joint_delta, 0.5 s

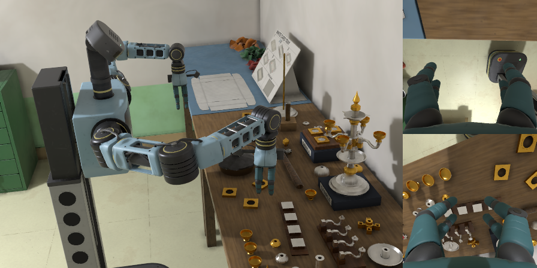R joints 103 52 -97 87 -82 94 143, 522 -283 157, 0 0 -100, 30 95 0, 46, tips 19 -30 131, 19 33 132, -19 33 132, -19 -33 132. L joints 45 112 -46 115 104 -85 99, 331 478 146, 0 0 -100, 0 -100 0, 112, tips 19 66 131, 19 -66 131, -19 -66 131, -19 66 131. Torso joints 588. Base. Camera 216 -1510 967, 9 89 -45, 99 -13 -6

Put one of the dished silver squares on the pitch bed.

R456495483379474458538485t500504500i500493500m500493500r500508500
